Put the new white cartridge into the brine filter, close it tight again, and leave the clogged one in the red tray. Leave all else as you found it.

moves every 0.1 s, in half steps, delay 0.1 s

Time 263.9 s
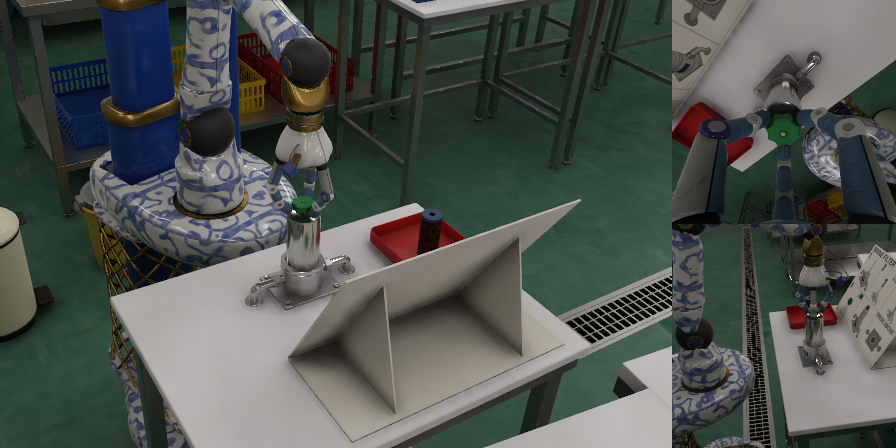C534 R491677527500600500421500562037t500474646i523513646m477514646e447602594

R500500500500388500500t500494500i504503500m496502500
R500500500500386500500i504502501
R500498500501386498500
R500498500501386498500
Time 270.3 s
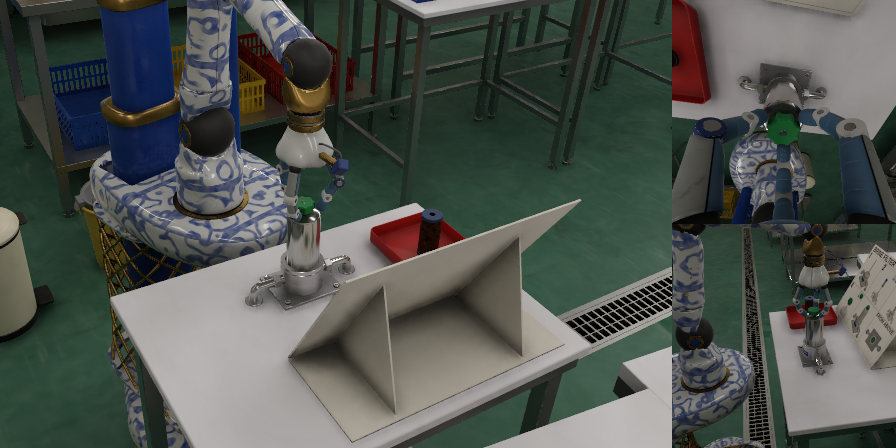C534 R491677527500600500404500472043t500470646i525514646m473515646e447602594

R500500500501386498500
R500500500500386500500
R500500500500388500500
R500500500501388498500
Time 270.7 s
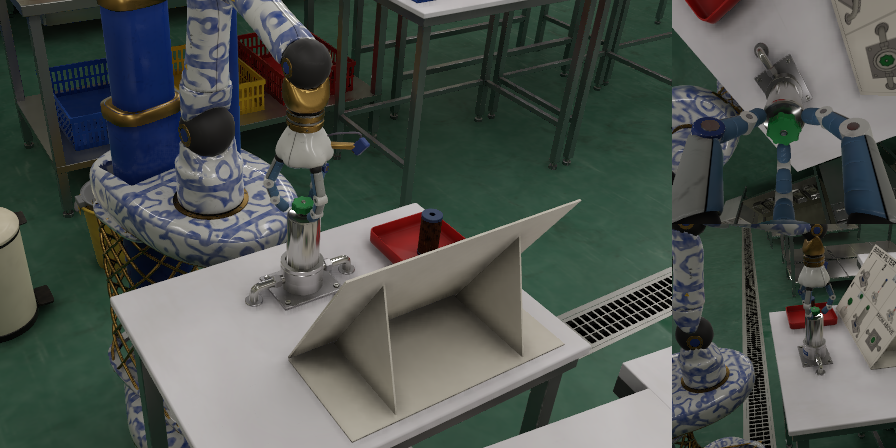C534 R491677527500600500460500408047t500469646i527516646m473516646e447602594

R500500500501386498500
R500498500500386500500
R500498500500386500500
R500500500501386498500
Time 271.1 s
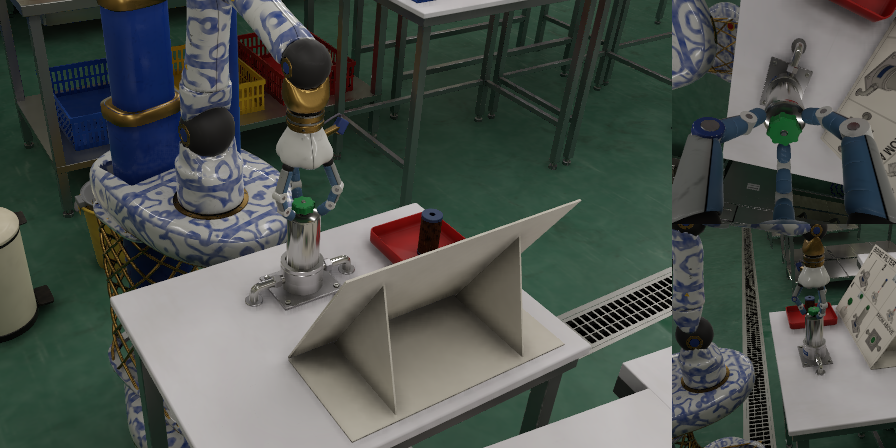C534 R491677527500600500554500416047t500468646i527516646m473516646e447602594

R500500500501386498500
R500500500500386500500
R500500500500386500500
R500500500500388500500
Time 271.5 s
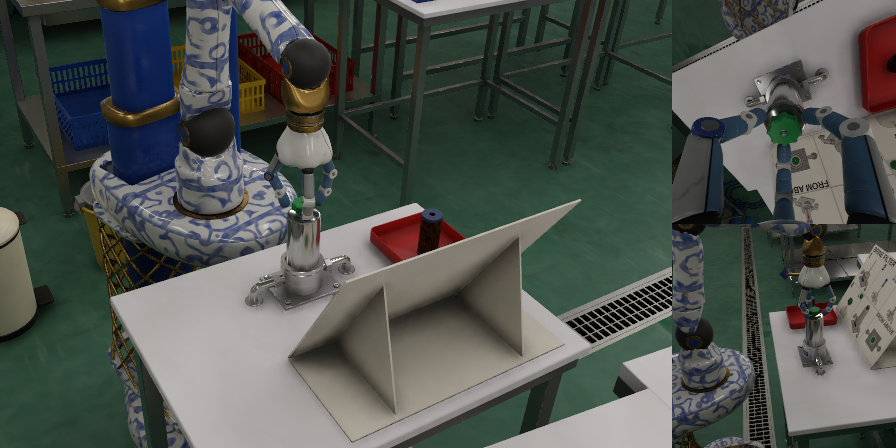C534 R491677527500600500597500478047t500468646i527516646m473516646e447602594

R500500500500388500500
R500500500500386500500
R498500499501386498500
R500498500501386498500
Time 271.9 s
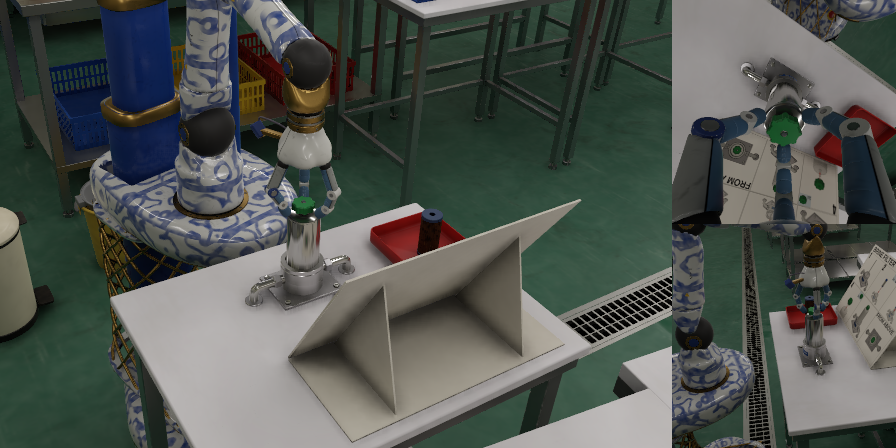C534 R491678527500600500573500569047t500468646i527516646m473516646e447602593

R500498500498386499500t500501500i498499500m502499500
R500500500498388499500t500503500i496498500m504498500
R500500500500394500500
R500500500500434500500t500503500i496498500m503498500
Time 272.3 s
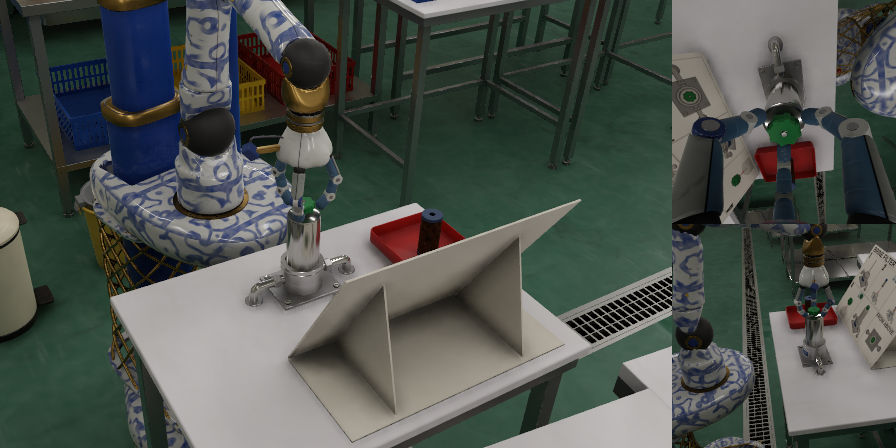C534 R491677527500600500494500600043t500470646i525515646m475514646e447602594

Rt500503500i496497500m503498500
Rt500503500m503498500
R500500500500500500500t500503500
Rt500504499i493496497m506497498
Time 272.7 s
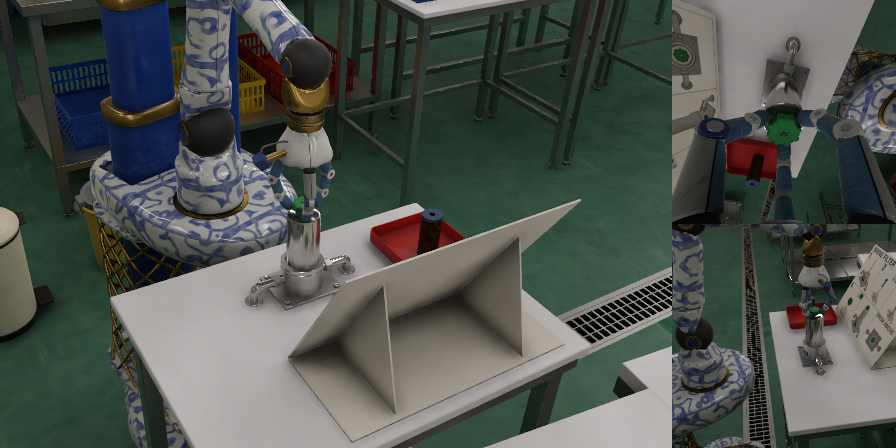C534 R491677527500600500475500597036t500473646i522513647m477513647e447602594

Rt500515494i479488489m520489490
R500500500500508500500t500525487i468482478m532482479
R500498500500550500500t500526486i467481477m533482477
R500498500500592500500t500524487i468482478m531482479
R500498500500610500500t500524488i468483479m530483480
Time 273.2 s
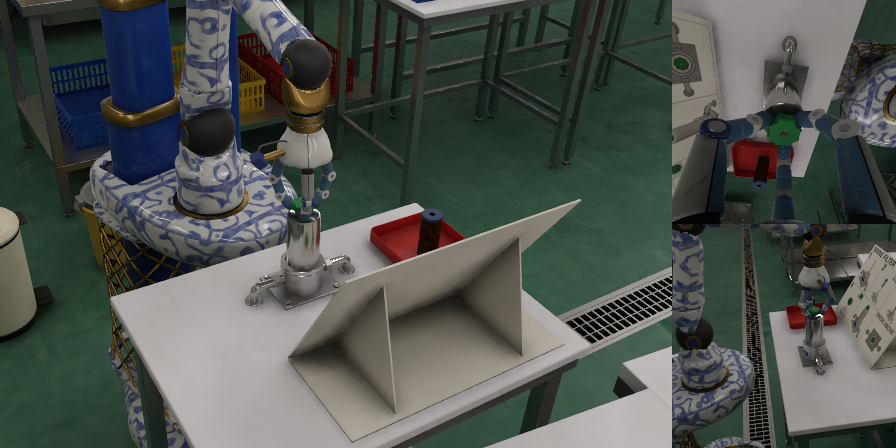C534 R491678527500600500492500600032t500476645i520511646m479512646e447602594

R500498500500614500500i468483478
R500498500500614500500
R500498500500614500500
R500498500500614503500
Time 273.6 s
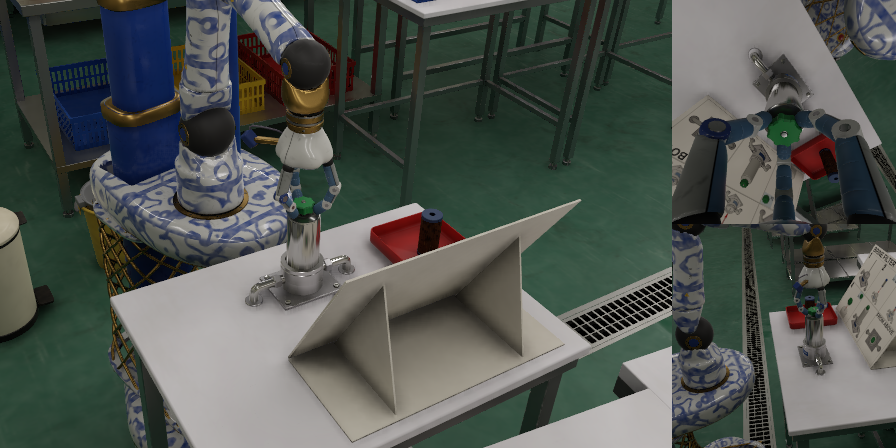C534 R491678527501600500577500563032t500476645i520511646m479512646e447602594

R500498500500614503500m531482479
R501498498500614500500
R498498499500614500500
R498498499500614500500
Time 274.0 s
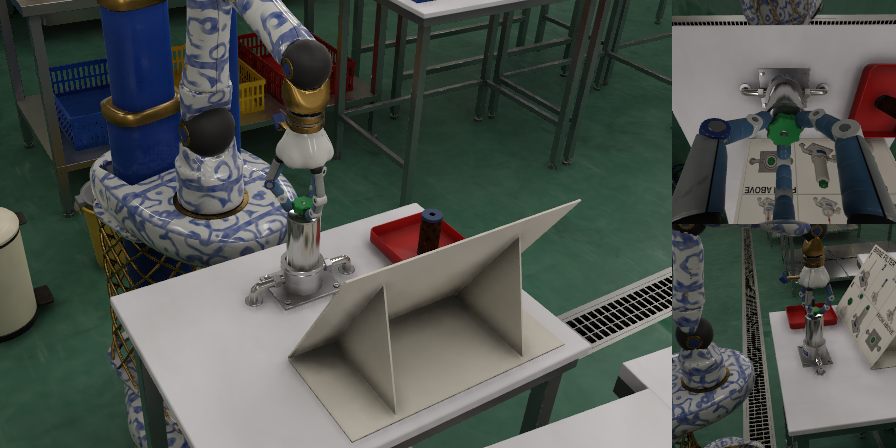C534 R491678527500600500598500481031t500476645i520511646m480512645e447602594

R500498500499614502500
R500498500499614502500
R498498499500614500500
R498498499500614500500
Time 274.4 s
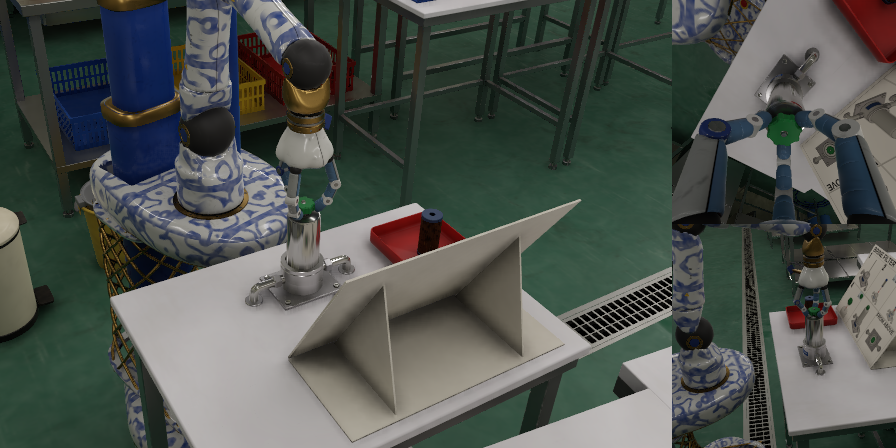C534 R491678527500600500548500412031t500476645i520511646m480511645e447602594

R498498499502614501500
R498498499500614500500m530483480
R498498499499614502500
R498498499499614502500
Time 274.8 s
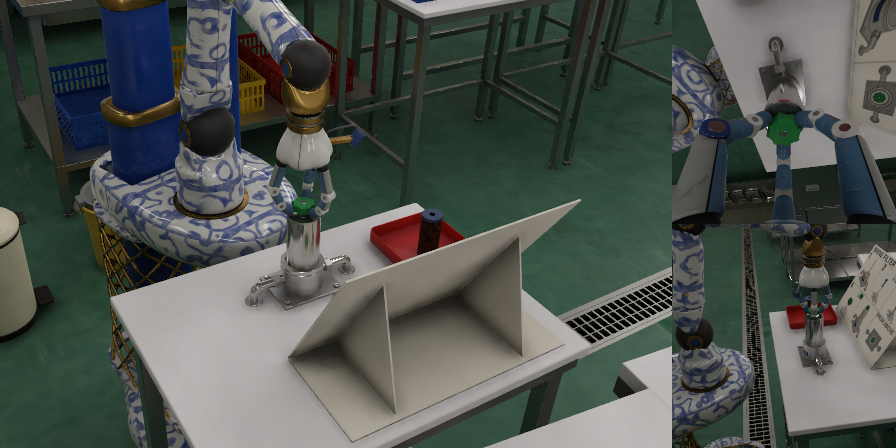C534 R491678527500600500473500404031t500475645i520511646m479511645e447602594

R498498499500614500500
R498498499500614500500
R498498499502612501500
R498498499500614500500
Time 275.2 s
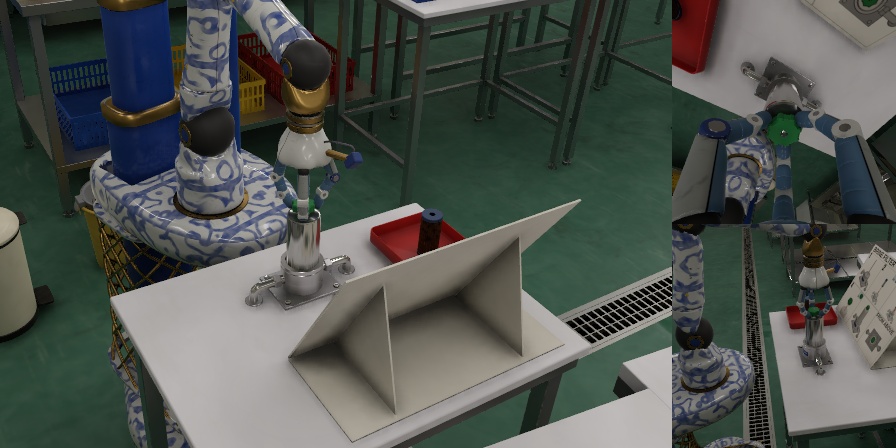C534 R491678527500600500405500469031t500475645i520511646m479511646e447602594

R498498499499614502500t500518491i475487485m524487486
R500498500499614502500t500506498i491495497m509495497
R500498500500606500500t500499500i501500500m500501500
R500498500500564500500t500499500i501500500m499500500
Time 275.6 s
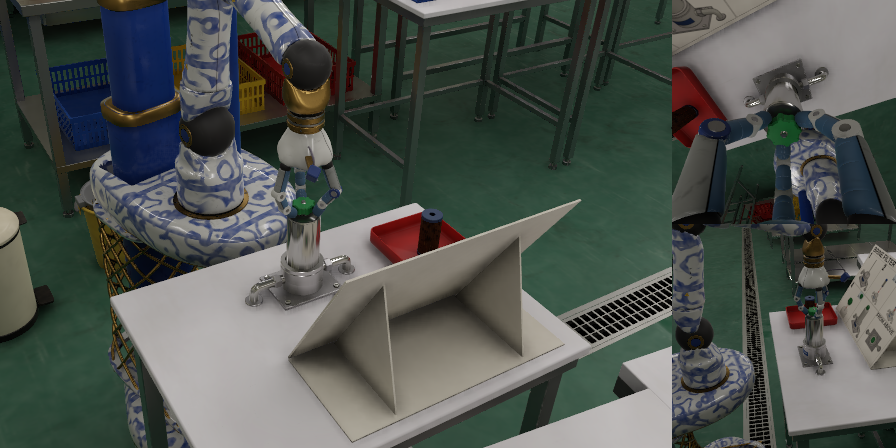C534 R491678527500600500415500552033t500475645i521511646m478512646e447602594

R500500500500514500500t500499500i501501500m499500500
R500500500500456500500t500498500i501501500m499500500
R500500500500408500500t500496500i502502500m498501500
R500500500500388500500m498502499
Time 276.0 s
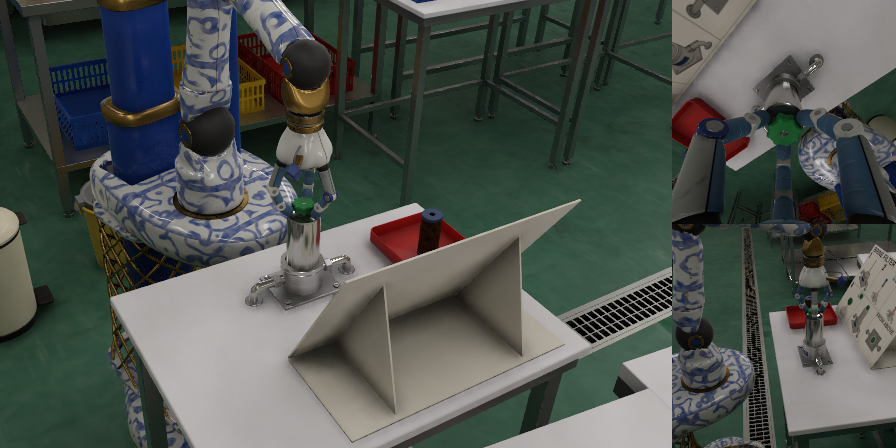C534 R491678527500600500412500547038t500472646i523512646m476513646e447602594

R498500499501386498500t500500499m498501499
R500500500501386498500t500501500i502501500m498501500
R500500500500386500500t500500501i503502500
R500498500500386500500t500498501m499502501
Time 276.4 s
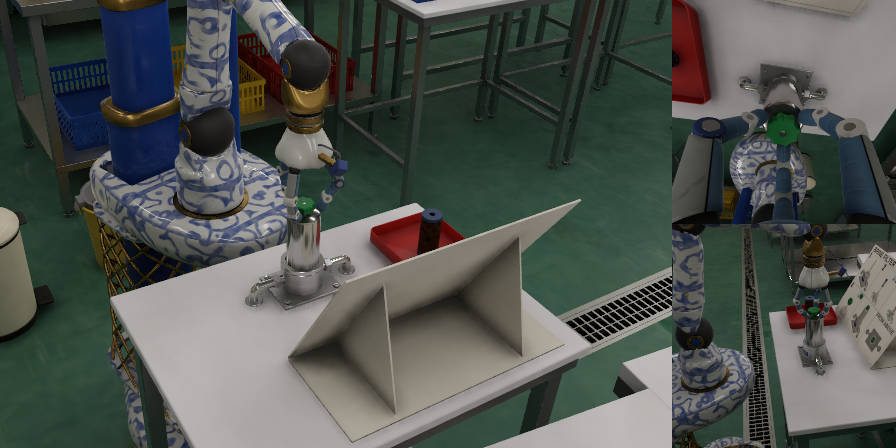C534 R491678527500600500408500462042t500471645i525514646m474514646e447602594

R500498500500386500500m499501501
R500500500500388500500i501501500m499501500
R500500500501388498500
R500500500501386498500t500499500
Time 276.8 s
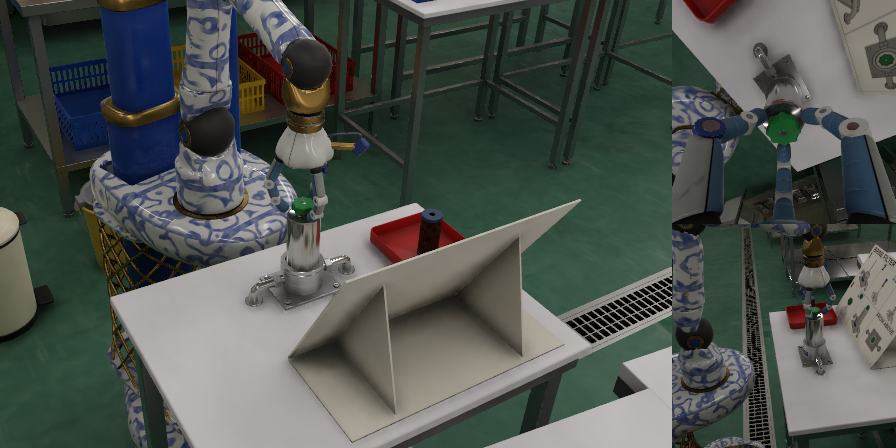C534 R491678527500600500460500408046t500469646i527515646m473515647e447602594

R500500500500386500500
R500500500500386500500
R500500500500386500500
R500500500500386500500
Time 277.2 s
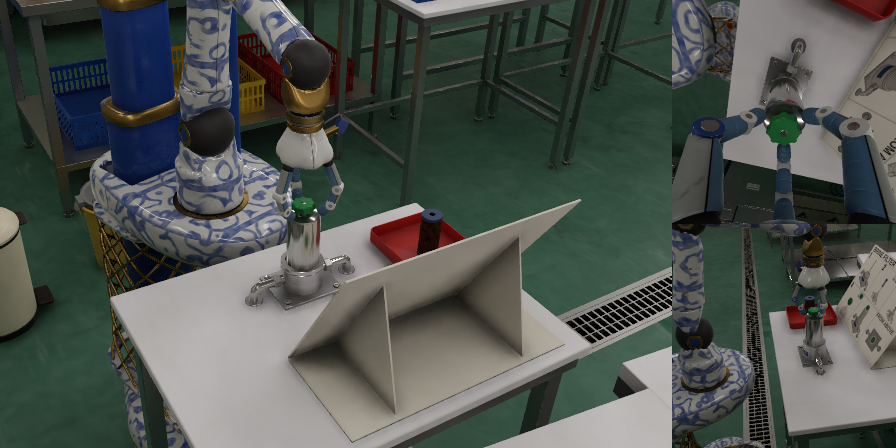C534 R491678527500600500545500411047t500468646i527516646m473516646e447602594

R500498500500386500500
R500500500500388500500
R500500500500386500500
R500500500500386500500
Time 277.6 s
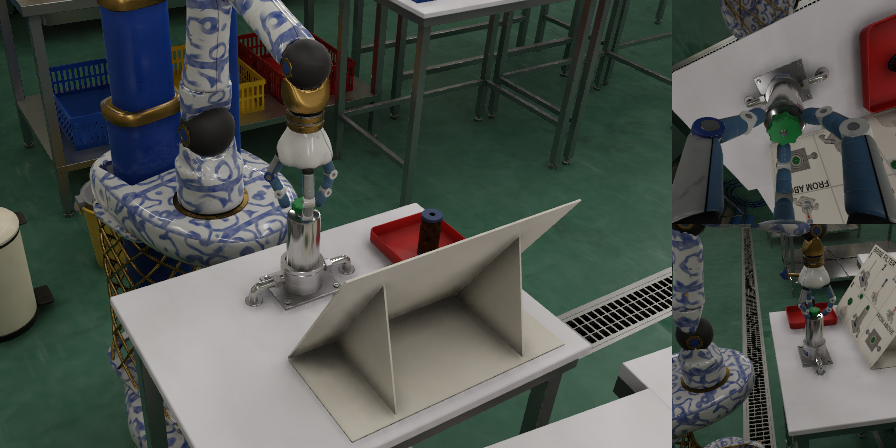C534 R491678527500600500599500488047t500468646i527516646m473516646e447602594

R500500500500386500500
R500500500500386500500
R500498500500388500500
R500498500500388500500
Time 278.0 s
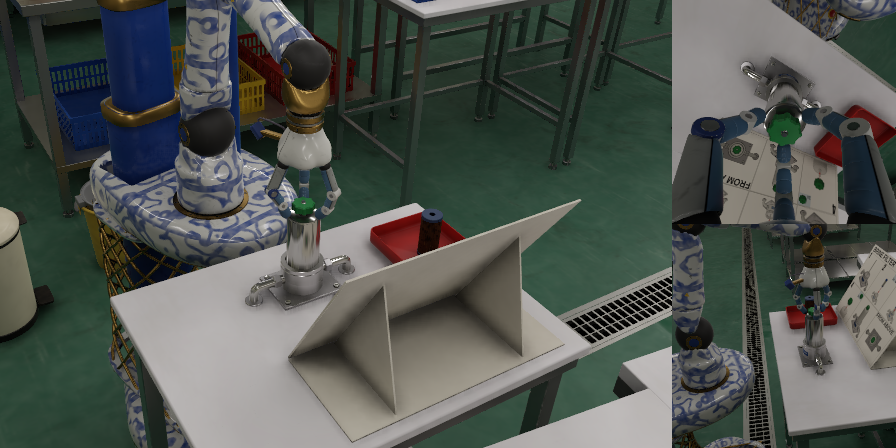C534 R491678527500600500572500569047t500468646i527516646m473516646e447602594

R500500500500386500500t500502500i498499500m502499500
R500500500500386500500t500507500i493496500m507496500
R500500500500394500500t500503500i499499500m501499500
R500500500500436500500t500508497i489494496m510494496
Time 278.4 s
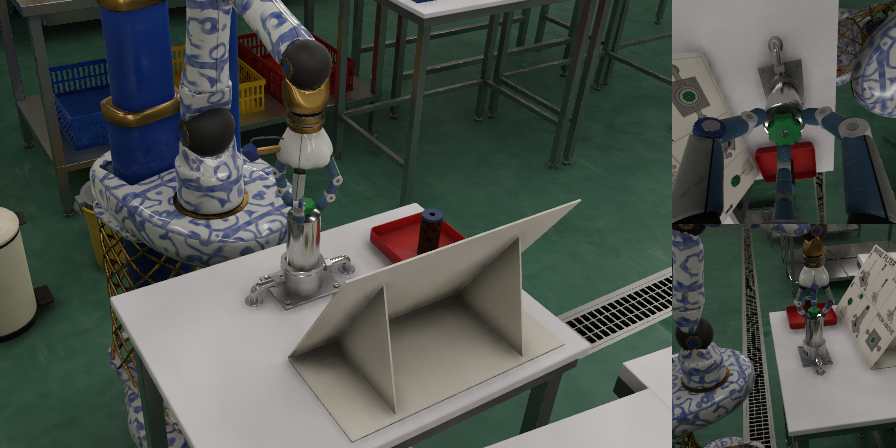C534 R491678527500600500504500600043t500470646i525515646m475515646e447602594

R500500500500478500500t500501500i498499500m501499500
Rt500503501i497498501m499501501
Rt500506499i491494497m510495497
R498500499500510500500t500518492i476486486m525487486
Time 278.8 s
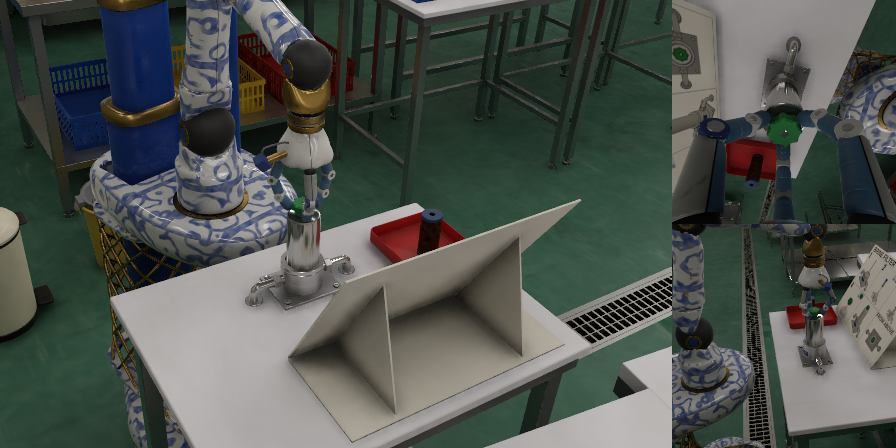C534 R491678527500600500475500597036t500474646i522513646m476513646e447602594

R500500500500546500500t500520490i473485483m528485483
R500500500500586500500t500518491i475486485m526486485
R498498499500602500500t500520490i472484482m528485483
R500498500500606500500t500523487i469483478m531483479
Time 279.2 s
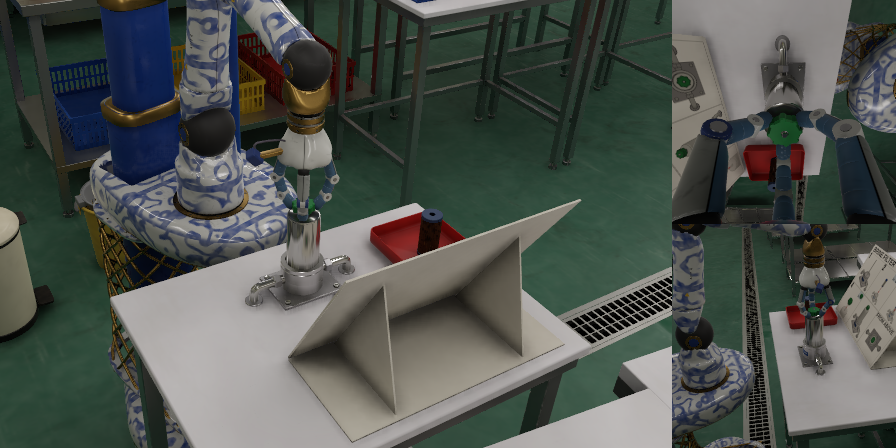C534 R491678527500600500510500600032t500477645i521512646m479512645e447602594

R500498500500606500500t500525486i466481475m533482477
R500498500500606500500
R500498500500606500500
R500498500500606500500
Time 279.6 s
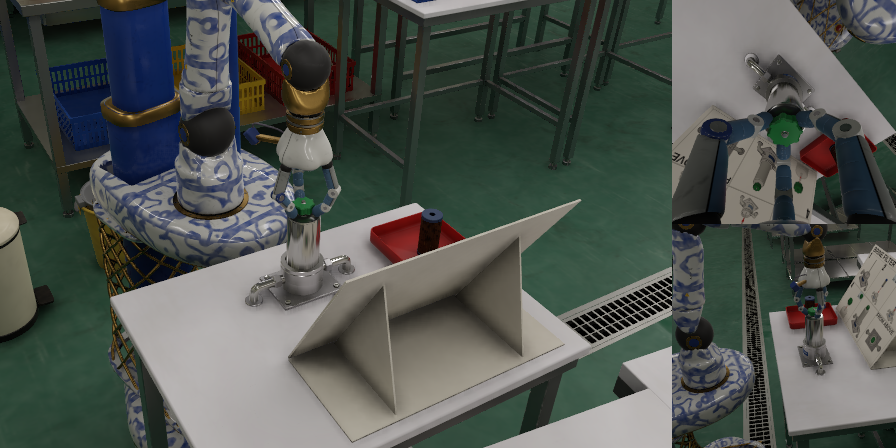C534 R491678527500600500585500553031t500477645i521512646m479511645e447602594

R500498500500606500500
R500498500500606500500
R500498500500606503500
R500498500500606503500
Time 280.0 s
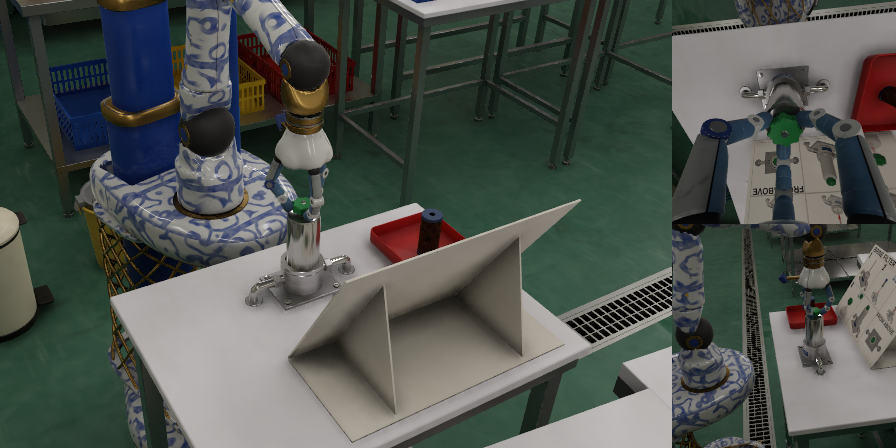C534 R491678527501600500599499484031t500477645i521512646m479511645e447602594

R500498500500606500500
R500498500500606500500
R501498498500606500500
R501498498499606502500
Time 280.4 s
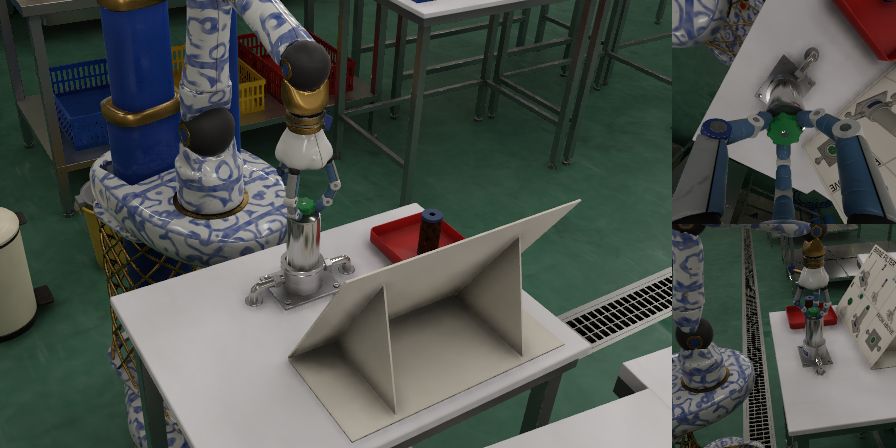C534 R491678527500600500556500417031t500477645i521511646m479511645e447602594

R500498500499606502500
R501498498500606500500
R500498497500606500500
R500498497500600500500
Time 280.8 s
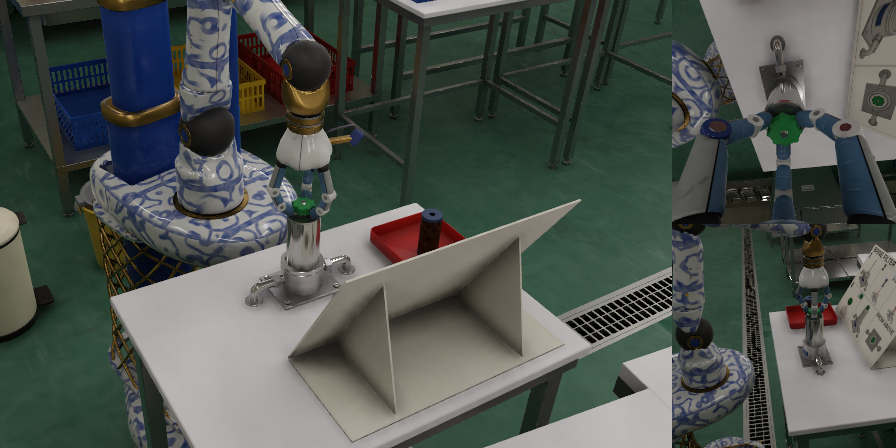C534 R491678527500600500478500402031t500477645i521511645m479511645e447602594

R501498498500578500500i465483476m532483478
R501498498499556502500
R500498497499546502500i464486475m530481478
R501498496500540500500
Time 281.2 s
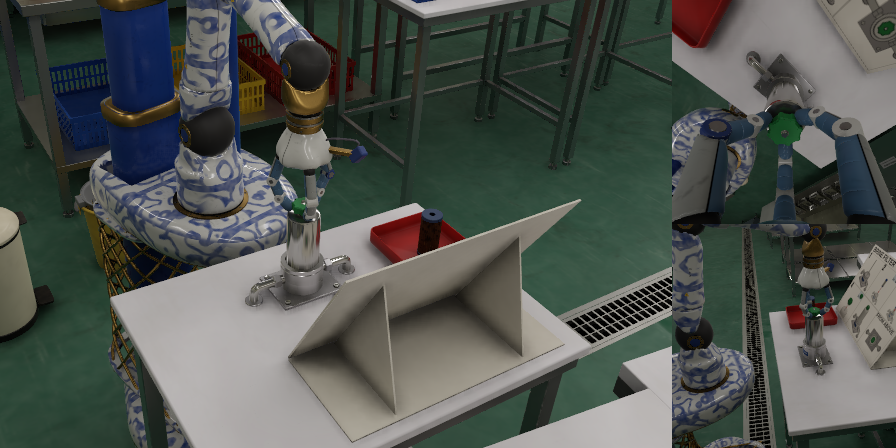C534 R491678528500600500427500432031t500476645i523509646m482513645e447602594

R501498496500530500500i462487475m528479479
R501498496500520500500i461488474m527477479
R498498499500516500500i462490476m528475478
R498498499500516500500
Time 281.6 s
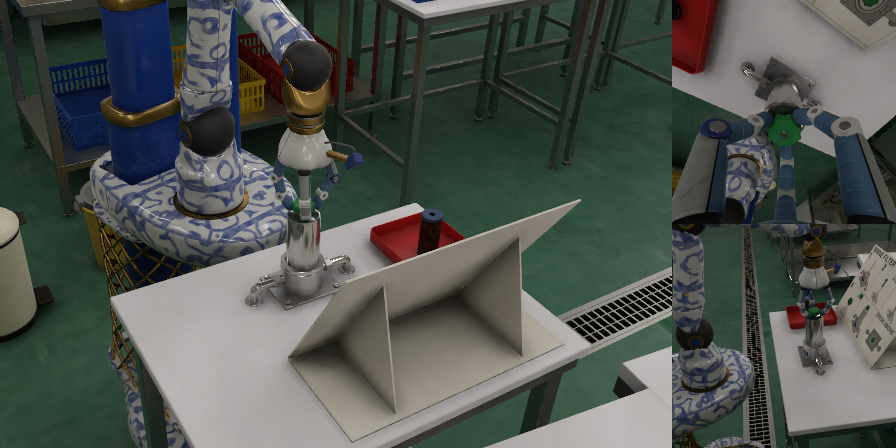C534 R491678527500600500412500452031t500477645i522507645m482516645e447602594

R498498499500516500500i462493476m528473477
R498498499500516500500
R497498500500526500500i462495477m526471477
R497496500500536500500i461496476m526470476
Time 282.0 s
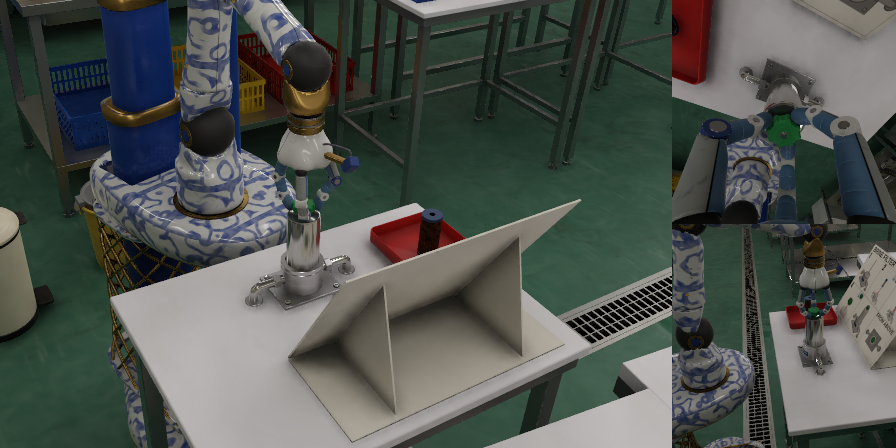C534 R491678527500600500407500463030t500477645i522505644m483517645e448602594

R497496500500530500500i461498476m525468476
R497496500500522500500t501524487i460500477m524467476
R499500502500500500500t501524487i460501477m524466475
Rt501524487i460502477m523465476
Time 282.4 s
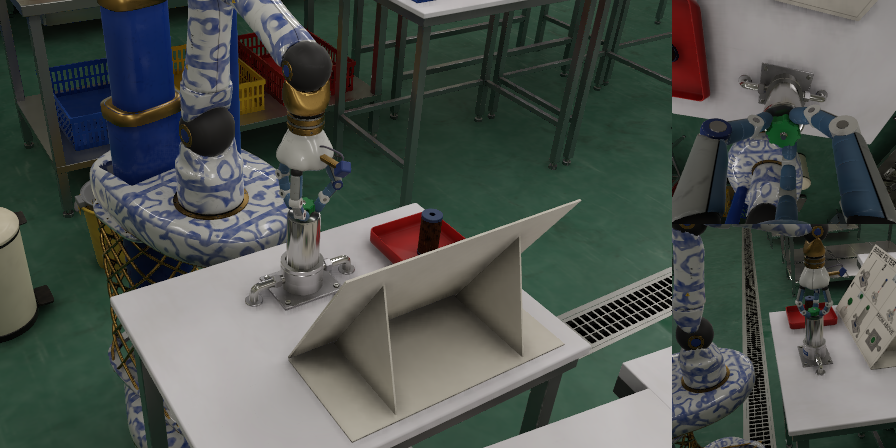C534 R491678527500600501402500480030t500477645i521503644m483518645e448602593

R499498502
Rt501524486i460503477m523464475
hold
Rt501522488i462501478m524467476
Rt500510496i481498492m511483493
Rt500499500i500499500m501500500
R499496502t500499500i501501500m499500500
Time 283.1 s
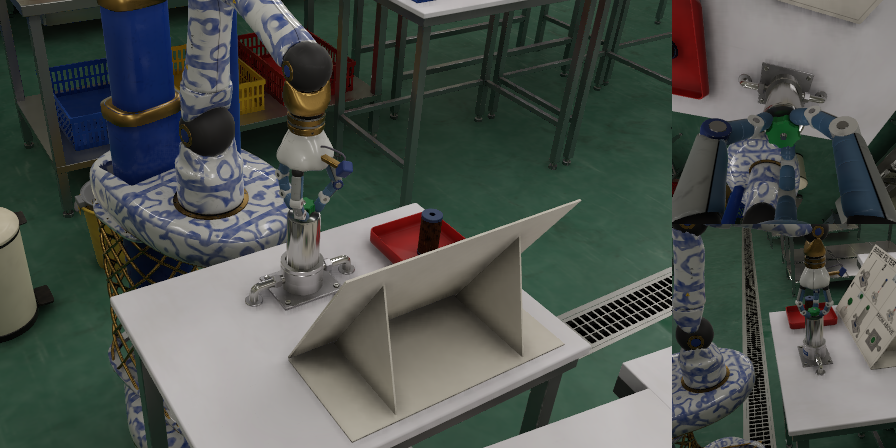C534 R491678527500600501403500476031t500477645i521504644m482517645e448602593

Rt500499500i501502500m499500500
Rt500499500i500503500m498500500
R499500502t500497500i502503500m497501500
Rt500488501i510510501m488503501
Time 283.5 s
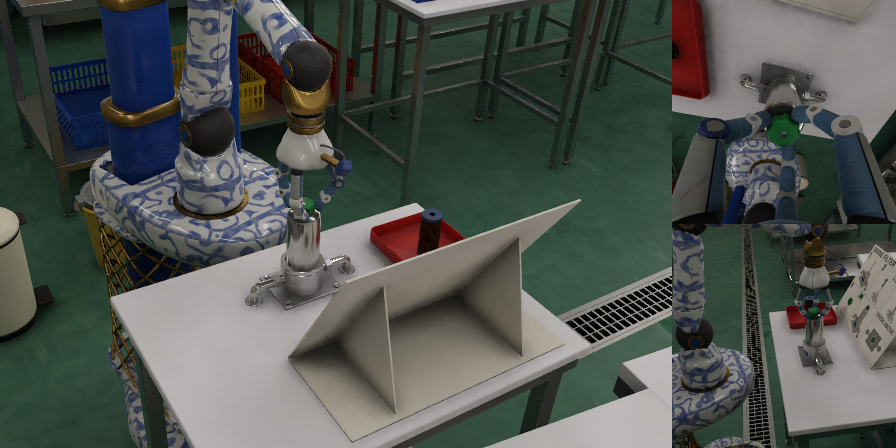C534 R491678527500600501403500476035t500475645i524505645m480519646e448602593

Rt500483502i517515501m484504501
R500488500t500487501i513515501
R500470500i506508500m492501500
R499460502t500498500i500503500
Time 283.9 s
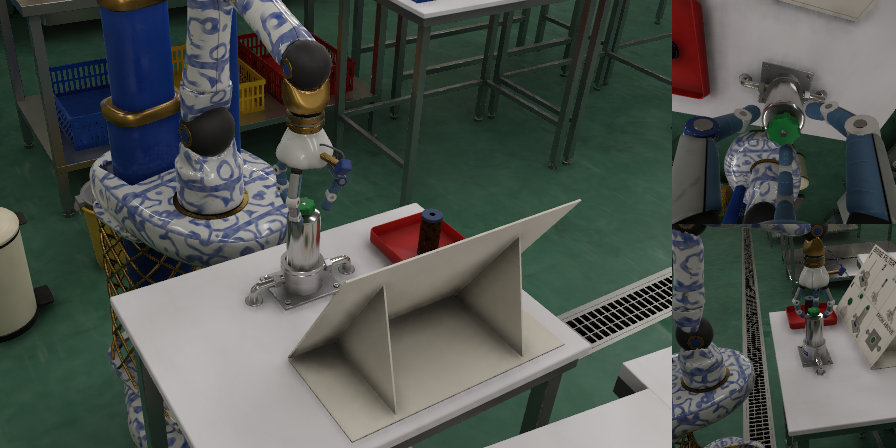C534 R491677527500600501403500477065t500459647i537518646m467522647e448602594

R498458503
R493458510m499500500
R487460518
R484464525
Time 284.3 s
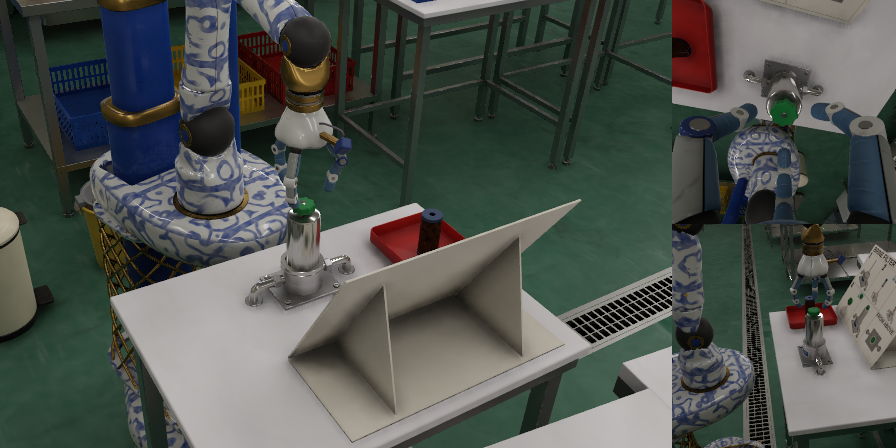C534 R490667529500600500403500477069t500458646i537521646m463522647e445601597

R479468532
R478474533
R480478530
R488488519
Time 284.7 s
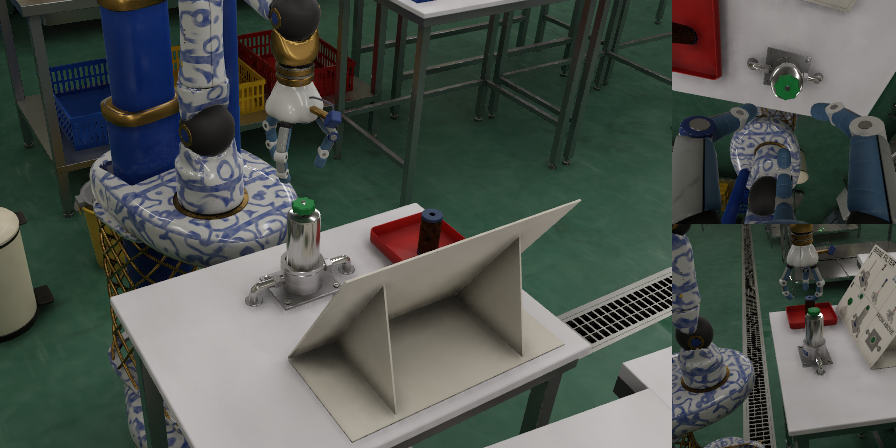C534 R485660536501600500403501477069t500457646i537521646m463522647e439601603

R494496508
hold
hold
hold
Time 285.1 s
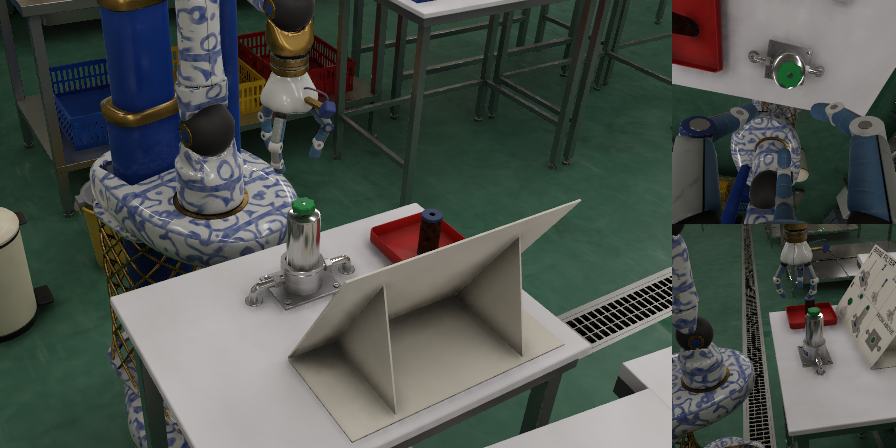C534 R484659538500600500403500477069t500457646i537521646m463522647e439601604

hold
hold
hold
hold
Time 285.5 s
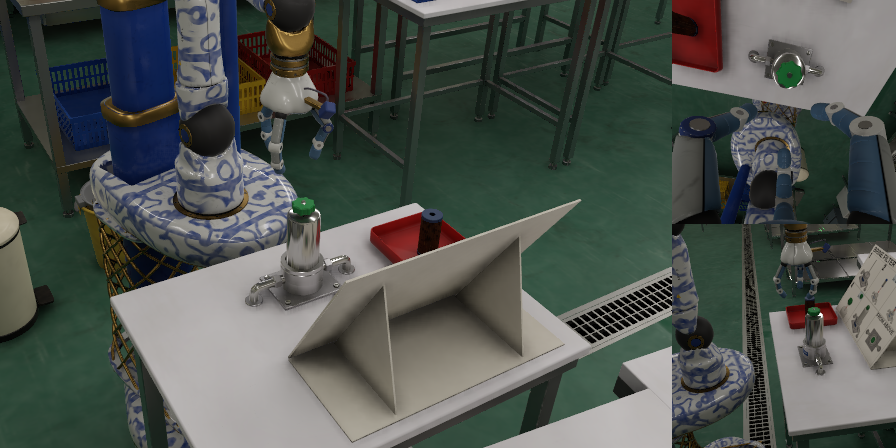C534 R484659538500600501403500477069t500457646i537521646m463522647e439601604

hold
hold
hold
hold
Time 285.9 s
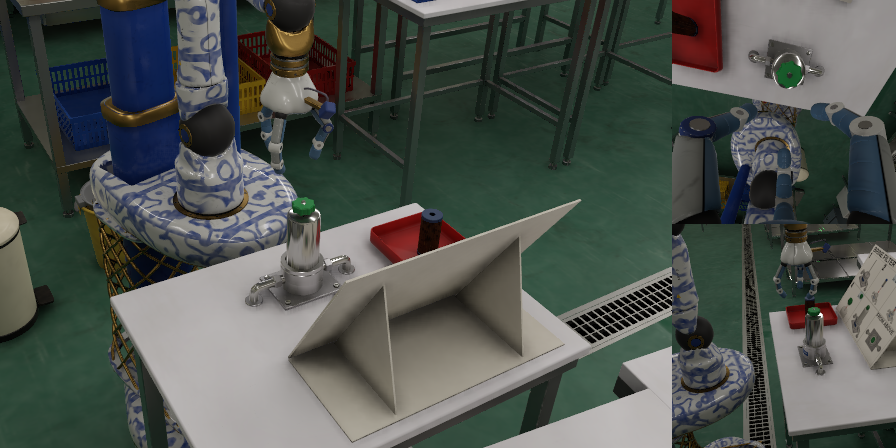C534 R484659538500600501403500477069t500457646i537521646m463522647e439601604

done
